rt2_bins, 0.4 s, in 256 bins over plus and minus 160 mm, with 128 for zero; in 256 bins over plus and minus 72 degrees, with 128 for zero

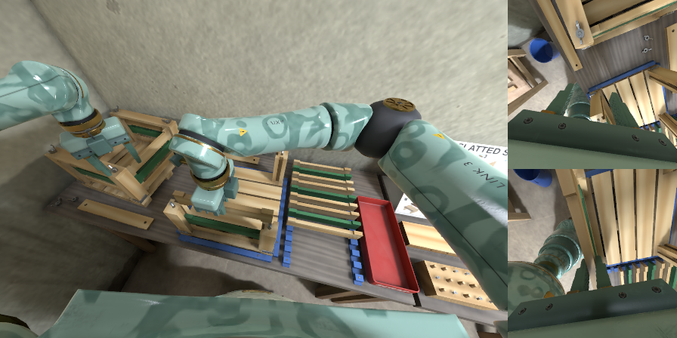R 313 92 1051, 0 -1 -100, 99 -17 0, 12. L 409 382 1081, 0 0 -100, 66 -75 0, 66. Base. Camera 122 5 1433, 64 3 -77, 5 -100 0

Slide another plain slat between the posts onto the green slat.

0 127 141 108 128 128 128 254 128 128 128 128 128 128 102 128 128 128
